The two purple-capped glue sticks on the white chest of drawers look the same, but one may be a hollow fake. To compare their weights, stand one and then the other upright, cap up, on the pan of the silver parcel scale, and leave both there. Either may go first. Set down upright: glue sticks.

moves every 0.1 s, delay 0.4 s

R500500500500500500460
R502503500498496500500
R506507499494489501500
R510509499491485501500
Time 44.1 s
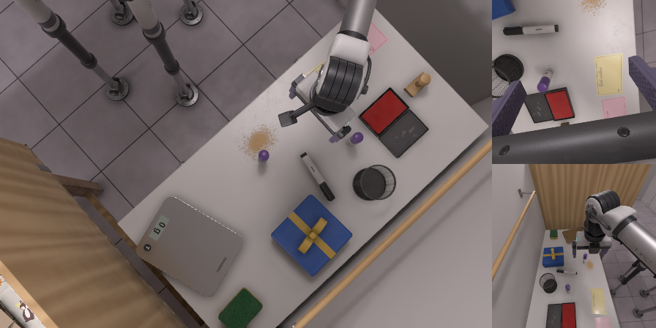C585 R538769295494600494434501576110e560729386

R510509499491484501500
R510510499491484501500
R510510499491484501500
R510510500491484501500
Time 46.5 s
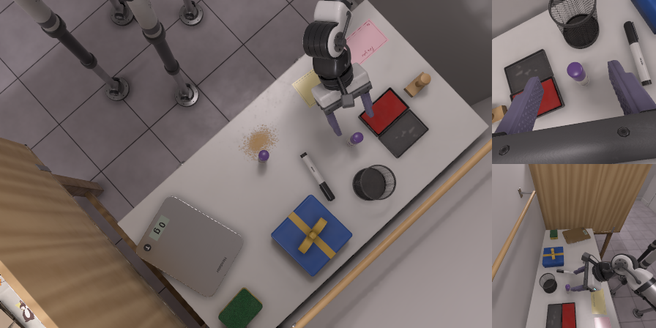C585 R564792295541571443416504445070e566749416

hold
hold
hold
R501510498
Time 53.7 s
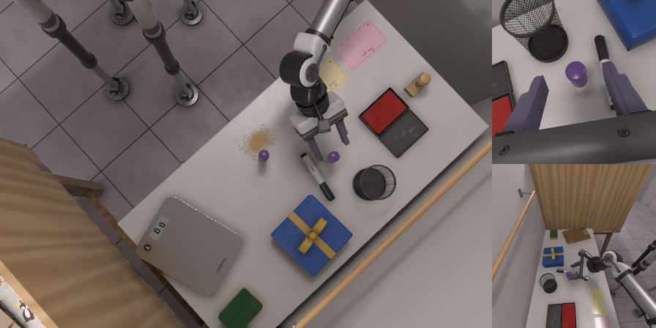C585 R554807280537569438414499448055e566762400

R502508496
hold
hold
hold
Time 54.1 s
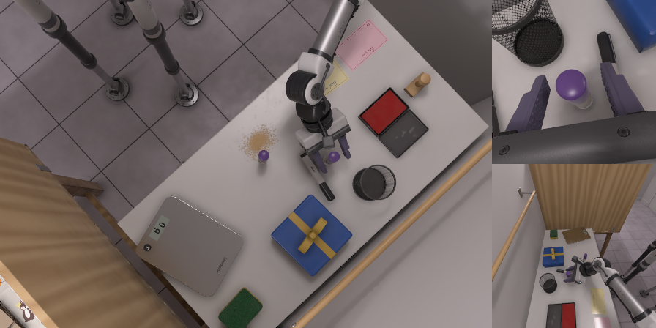C585 R557818274537569438414500448055e565767396

R500500500501500500465
hold
R500499500500500500500
hold
hold
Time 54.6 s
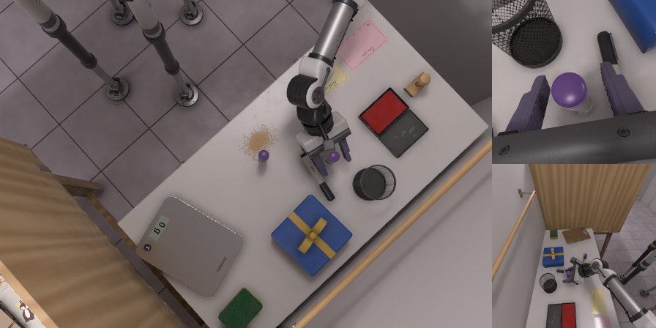C585 R557819274537569438414500449055e565768395

hold
hold
R500500500500500500495
hold
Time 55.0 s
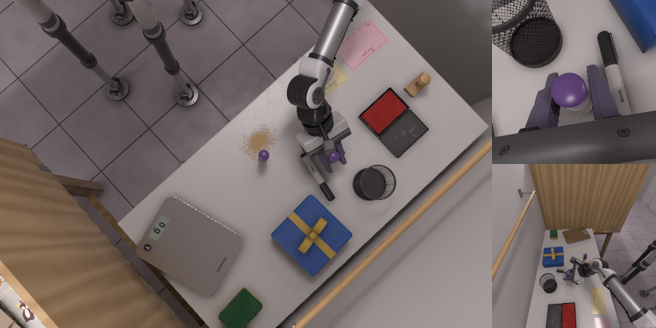C585 R557819274537569438414500449024e565768395

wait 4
R500490500
R499477499
R495465496500502500500
R487461490500504500500
R475467481500506500500
R464477473500507500500e496483469
R458488467500508500500
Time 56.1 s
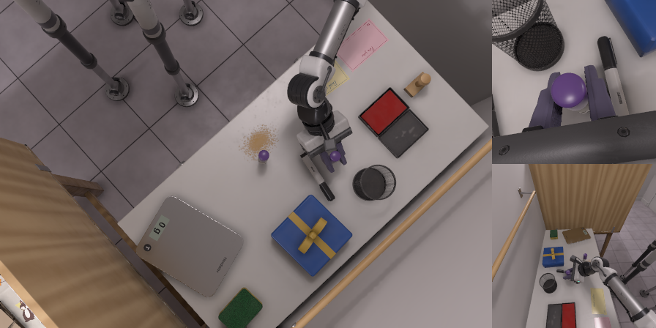C585 R557812273537569438414500449024e566763395

R456496465500509500500
R456500466499509500500
R456500466499508500500
R455499466500508500500
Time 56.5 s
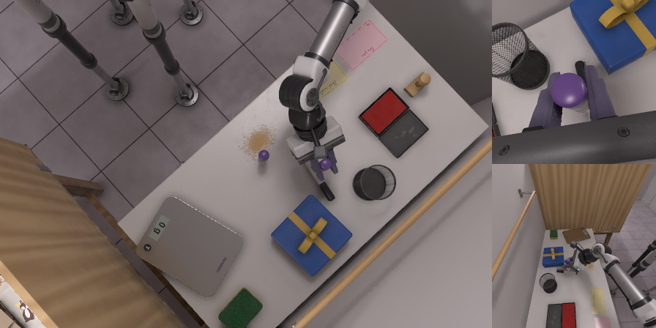C585 R545800264531569435410500457024e564756383

R455500466500508500500
R456500466499509500500e479497462
R456500466499509500500e477499464
R455499466500508500500e475500465
